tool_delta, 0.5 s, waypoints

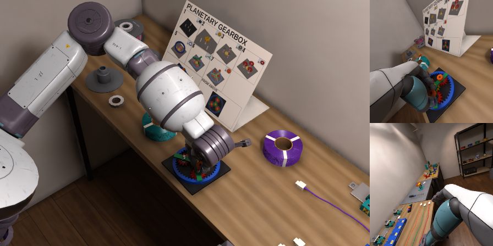R 218 869 324, 65 62 43, 54 2 -84, 119, tips 21 -14 152, 30 130 154, 6 130 155. L 53 1072 848, 2 100 0, 40 -1 -92, 17, tips 22 -41 152, 34 -78 154, 9 -77 154. Base. Camera 1143, 0 72 69, 100 0 0

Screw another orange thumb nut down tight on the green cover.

R500500501t500500500m500500500 L496496509501498481485t501490497i499505499m500505498 B500500500
